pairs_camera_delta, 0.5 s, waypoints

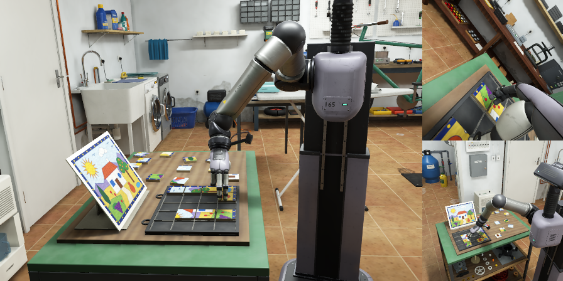R 34 139 980, 2 96 28, -10 28 -96, 63, tips 13 1 105, 20 77 105, 5 77 105, -8 34 55. Base. Camera 1266, -4 -96 -27

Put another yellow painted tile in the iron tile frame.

position x=-19 y=-58 z=+209 rotation rx=-0.3 ry=+5.0 rz=+0.9 grip=+1 thumb thumb_x=+0 thumb_y=+0 thumb_z=+0 index index_x=+0 index_y=+0 index_z=+0 middle middle_x=+0 middle_y=+0 middle_z=+0 ring ring_x=+0 ring_y=+0 ring_z=+0 | base forward=+0 left=+0 turn_left=+0.0
